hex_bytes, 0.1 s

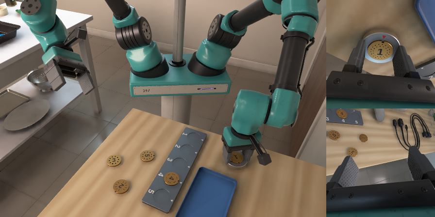R -234 388 568, 45 49 -75, -45 -60 -66, 94. L 226 609 518, 0 100 0, -99 0 -16, 53. Camera 637, 0 63 77, 100 0 0

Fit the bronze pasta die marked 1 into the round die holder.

8008008008008008000007EE7FD76D800800800702
